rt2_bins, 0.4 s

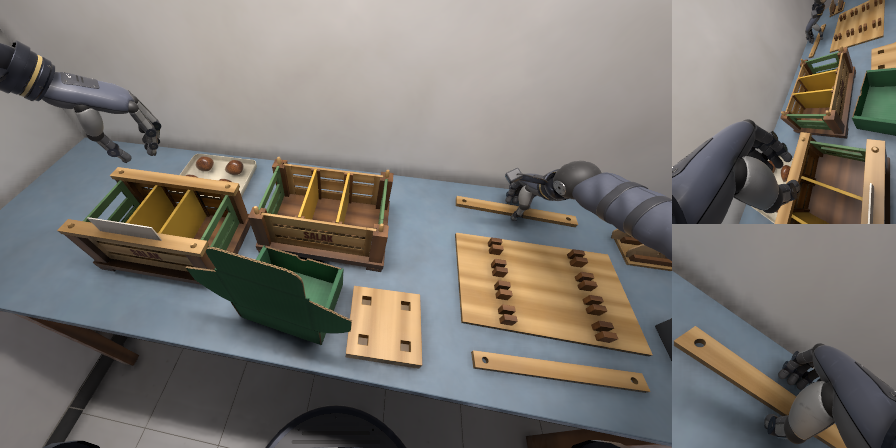R 648 -469 19, 0 0 -100, 97 -22 0, 48, tips 15 15 125, 21 78 126, 4 78 125, -12 79 122, -28 81 109. L 541 340 285, 0 0 -100, -54 84 0, 24, tips 15 -27 124, 21 -67 126, 4 -66 125, -12 -67 122, -27 -69 109. Base. Head 0 52. Camera 126 0 607, 62 0 -78, 0 -100 0

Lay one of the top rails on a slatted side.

0 128 128 127 128 128 128 146 128 132 128 128 122 128 128 124 129 128 124 128 128 125 128 128 128 128 128 128 128 191 128 128 128 128 128 128 128 128 128 128 128 128 128 128 128 128 128 128 128 128
